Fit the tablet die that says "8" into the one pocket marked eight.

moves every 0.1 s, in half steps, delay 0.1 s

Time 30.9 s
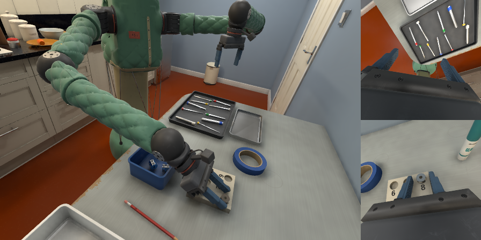C535 R542609318578555470465500406042e392561404 L559562460500600500413500451110e616523571

R474432511500500500510
R468422514500500500500
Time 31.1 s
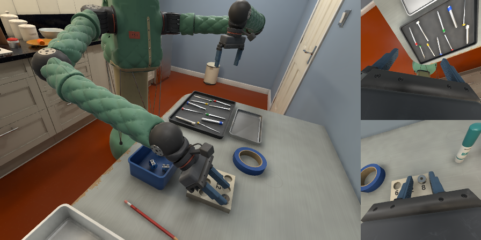C535 R540603319578554470464500407046e388557403 L559562460500600500413500451110e616523572

R462416513500500500506e473460492
R463422515e476466494
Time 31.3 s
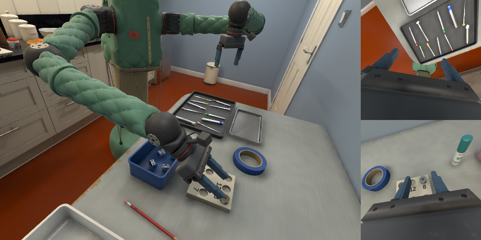C535 R537595320578555470464500407058e383551402 L559562460500600500413500451110e616524572

R470434513
R478454510
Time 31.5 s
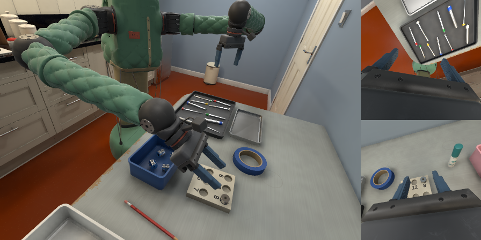C535 R533588322578555470464500407058e379547401 L559562460500600500413500451110e616523572

R485472506
R493484504
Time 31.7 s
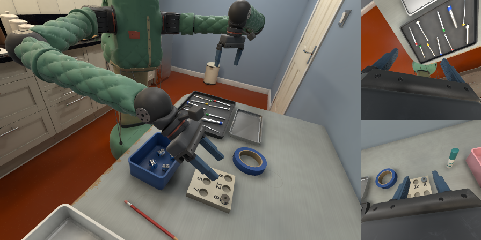C535 R531584322578555470464500407058e377546401 L559562460500600500413500451110e616523572

R496490501500500500503
R497496503
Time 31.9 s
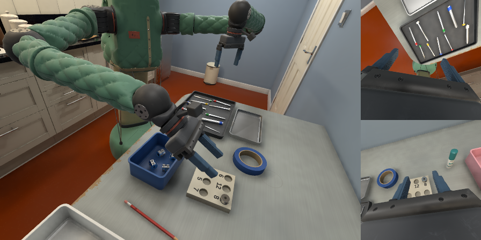C535 R531583322578555470464500407058e377546401 L559562460500600500413500451110e616523571

R497496503
hold
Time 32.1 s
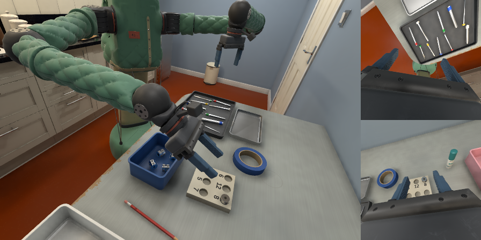C535 R531583322578555470464500407061e376546401 L559562460500600500413500451110e616523572

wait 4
R499498502
hold
